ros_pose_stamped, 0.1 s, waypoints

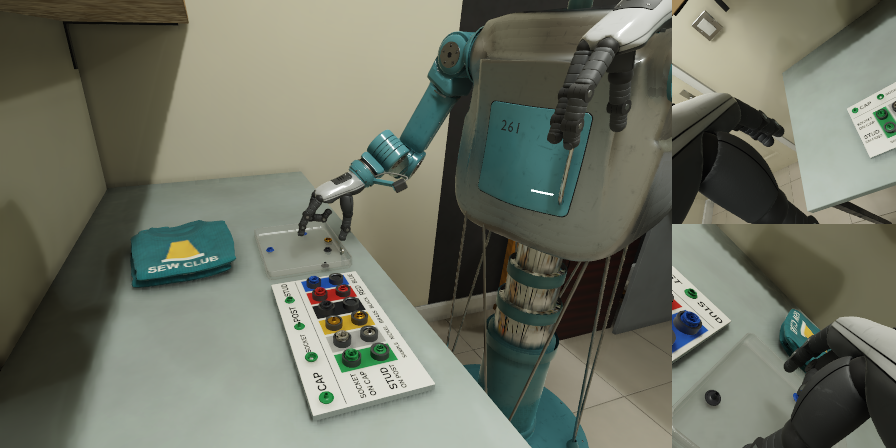R 454 -232 62, 26 -6 -96, 94 -22 27, 54, tips 15 -1 124, 15 94 125, 6 43 74. L 398 222 349, 0 0 -100, -100 0 0, 96, tips 15 12 123, 21 -106 124, 4 -106 125. Base. Camera 866 431 429, -51 -76 -41, -83 56 0
right_pose: {position: {x: 0.4539, y: -0.2316, z: 0.0618}, orientation: {x: 0.777, y: 0.615, z: 0.085, w: 0.107}}
right_gripper: {position: 0.0542}
right_thumb: {thumb_x: 0.0153, thumb_y: -0.0008, thumb_z: 0.1242}
right_index: {index_x: 0.0148, index_y: 0.0936, index_z: 0.1252}
right_middle: {middle_x: 0.0062, middle_y: 0.0433, middle_z: 0.0739}
left_pose: {position: {x: 0.3981, y: 0.2217, z: 0.3495}, orientation: {x: 0.707, y: -0.707, z: 0.000, w: 0.000}}
left_gripper: {position: 0.0960}
left_thumb: {thumb_x: 0.0152, thumb_y: 0.0120, thumb_z: 0.1231}
left_index: {index_x: 0.0212, index_y: -0.1057, index_z: 0.1242}
left_middle: {middle_x: 0.0041, middle_y: -0.1062, middle_z: 0.1253}
base: {forward: 0.0000, left: 0.0000, turn_left: 0.000}

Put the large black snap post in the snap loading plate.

right_pose: {position: {x: 0.4539, y: -0.2318, z: 0.0617}, orientation: {x: 0.781, y: 0.609, z: 0.086, w: 0.109}}
right_gripper: {position: 0.0538}
right_thumb: {thumb_x: 0.0161, thumb_y: 0.0001, thumb_z: 0.1247}
right_index: {index_x: 0.0148, index_y: 0.0938, index_z: 0.1251}
right_middle: {middle_x: 0.0062, middle_y: 0.0433, middle_z: 0.0740}
left_pose: {position: {x: 0.3983, y: 0.2221, z: 0.3490}, orientation: {x: 0.707, y: -0.707, z: 0.000, w: 0.000}}
base: {forward: -0.0002, left: -0.0001, turn_left: 0.000}
